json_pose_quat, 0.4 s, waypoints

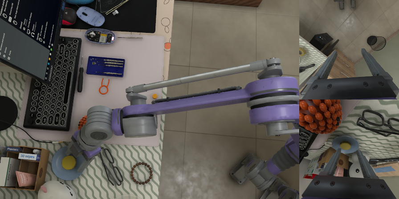R 542 -630 59, 52 -9 -85, 17 99 0, 53. L 489 -12 227, 0 0 -100, 0 100 0, 80. Camera 452 -414 1054, -20 -18 -96, -69 73 1
{"right": {"position": [0.542, -0.630, 0.059], "rotation": [0.272, 0.080, 0.959, -0.025], "gripper": 0.053}, "left": {"position": [0.489, -0.012, 0.227], "rotation": [0.000, 0.000, -1.000, 0.000], "gripper": 0.080}}

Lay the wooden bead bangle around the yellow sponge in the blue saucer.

{"right": {"position": [0.468, -0.543, 0.076], "rotation": [0.269, 0.081, 0.959, -0.023], "gripper": 0.074}}
